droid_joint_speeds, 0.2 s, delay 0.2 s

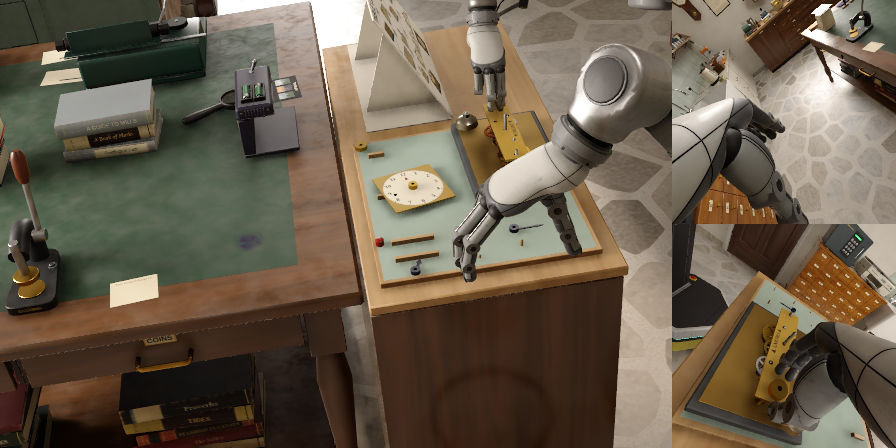R joints 14 70 -1 70 105 -97 -91, 473 -648 101, 1 0 -100, 16 99 0, 35, tips 14 25 134, 26 76 135, 7 77 135, -11 44 71. L joints 73 66 -42 121 70 -96 65, 634 236 434, 0 0 -100, -100 0 0, 104, tips 9 10 133, 25 -112 135, 6 -113 135, -11 -113 131. Torso joints 734. Base. Camera 837 1111 1172, 0 -80 -60, -99 10 -13

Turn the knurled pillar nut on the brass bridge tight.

[0.01, 0.00, 0.00, -0.02, 0.00, -0.01, -0.02, 0.66, 0.000, 0.000, 0.000, 0.000, 0.000, 0.000, 0.000, 0.000, 0.000, 0.000, 0.000, 0.000, 0.00, 0.00, 0.00, -0.01, 0.00, 0.00, 0.00, 0.00, 0.000, 0.000, 0.000, 0.000, 0.000, 0.000, 0.000, 0.000, 0.000, 0.000, 0.000, 0.000, 0.000, 0.000, 0.000, 0.00]
